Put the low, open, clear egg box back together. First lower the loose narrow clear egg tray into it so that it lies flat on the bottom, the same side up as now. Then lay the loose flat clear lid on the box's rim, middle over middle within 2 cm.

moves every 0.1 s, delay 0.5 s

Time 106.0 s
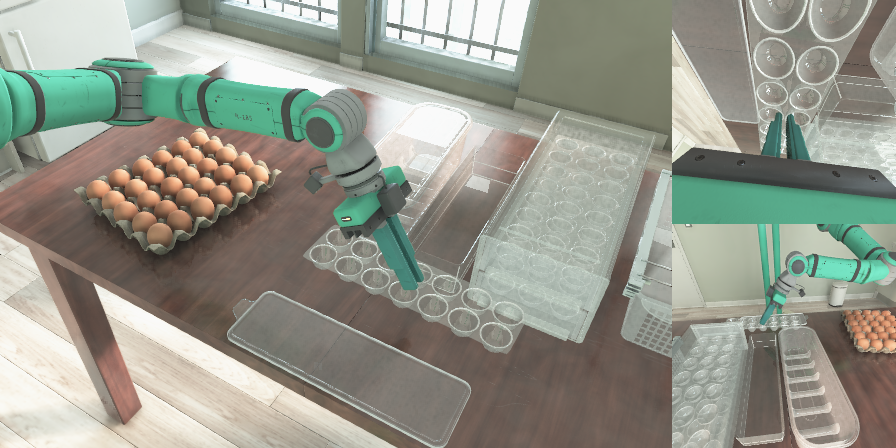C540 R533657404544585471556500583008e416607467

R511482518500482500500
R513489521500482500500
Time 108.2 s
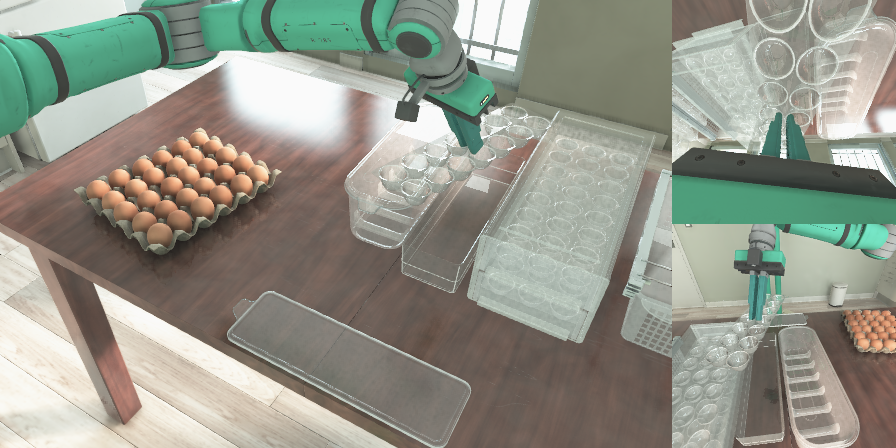C540 R560627451538585536431500572008e446585462

R504514507500497500500e504502497
R502510503
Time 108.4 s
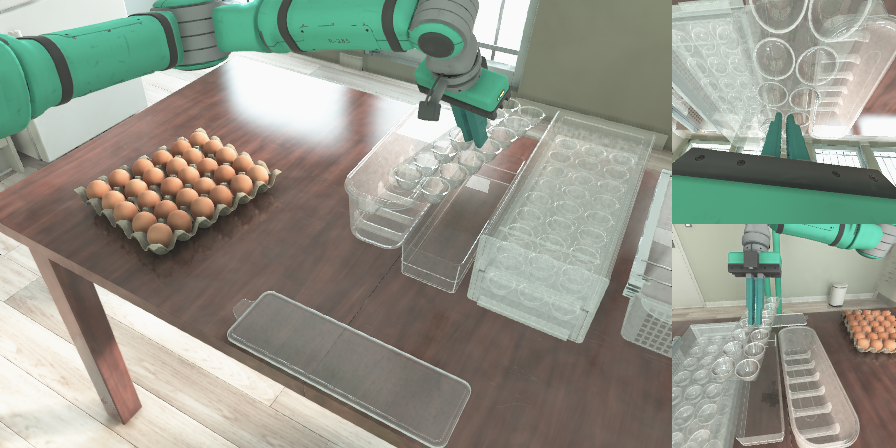C540 R562628455532585541422500562008e451585459

hold
R500501500
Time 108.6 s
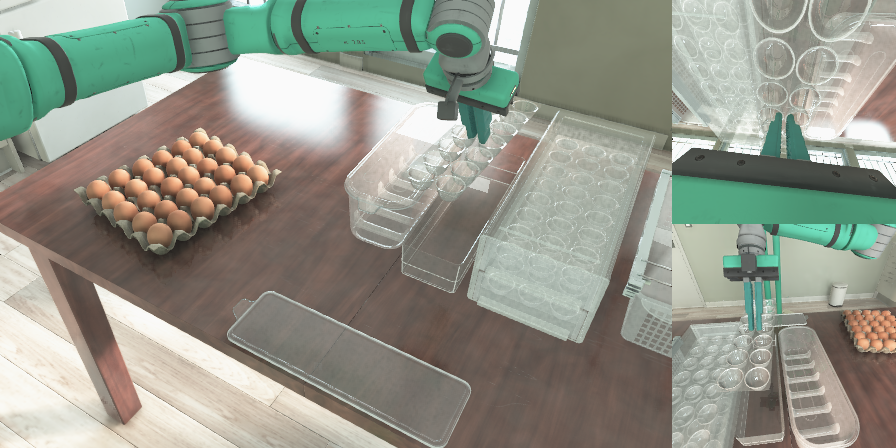C540 R564629459529585544416500555008e453586457

hold
hold
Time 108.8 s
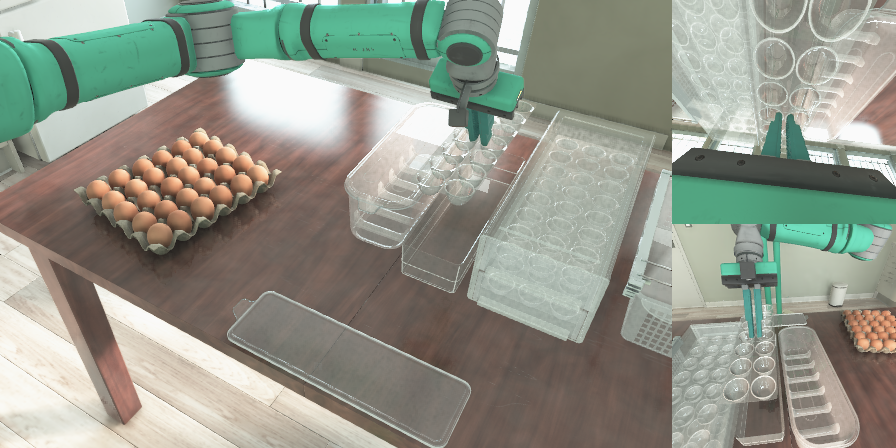C540 R565633462527585546414500551008e454586457

R499512500
R499525500
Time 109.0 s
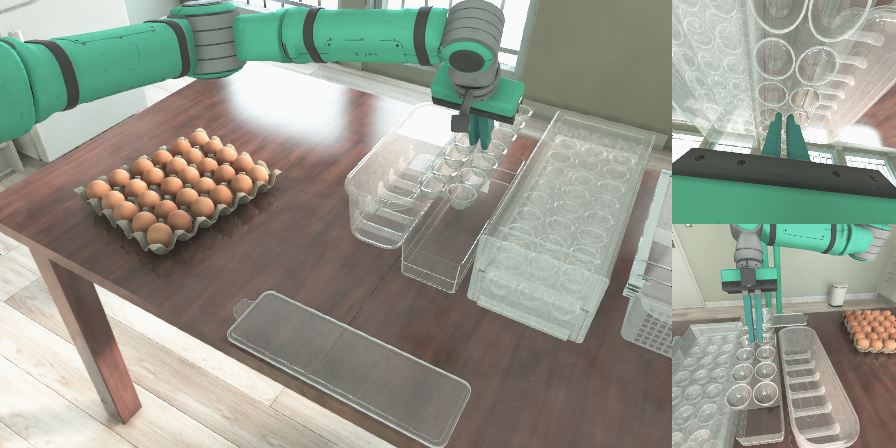C540 R566635462527585546414500551008e454587457

R500534500
R500538500500500499500e496519497
R500541500e496519497
